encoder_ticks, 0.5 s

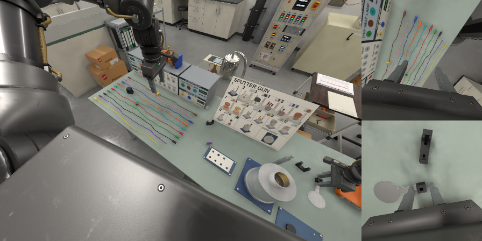R joints 81 55 -122 65 -51 11 25, 497 -579 871, 0 0 -100, 98 -18 0, 38. L joints 129 40 -127 115 -68 22 -108, 481 310 1181, 0 0 -100, -100 -4 0, 70. Torso joints 862. Base. Camera 116 29 1546, 51 23 -82, 41 -91 0
2968,2674,659,2784,1463,2172,2338,38,3521,2499,600,3355,1272,2302,822,70,862,0,0,2048

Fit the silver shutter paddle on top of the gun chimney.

2961,2671,659,2777,1467,2174,2336,10,3520,2499,600,3354,1272,2302,822,70,862,0,0,2048
